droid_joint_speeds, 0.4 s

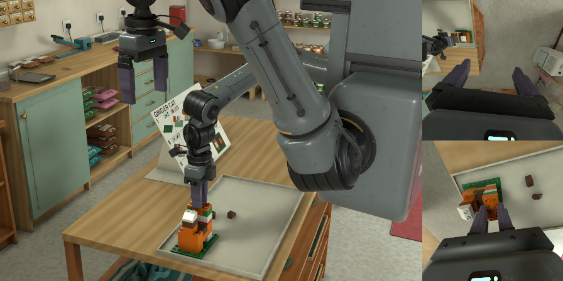R joints 98 12 -112 90 -69 8 -20, 481 -35 132, 0 0 -100, 14 -99 0, 25. L joints 161 23 -138 96 -81 60 139, 440 230 532, 0 0 -100, 0 100 0, 94. Torso joints 777. Base. Camera -202 997 831, 49 -78 -38, -85 -53 0

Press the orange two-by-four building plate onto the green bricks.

[0.00, 0.00, 0.00, 0.01, 0.00, 0.00, 0.00, 0.58, 0.00, 0.00, 0.00, 0.00, 0.00, 0.00, 0.00, 0.00, 0.001, 0.000, 0.000, 0.000]
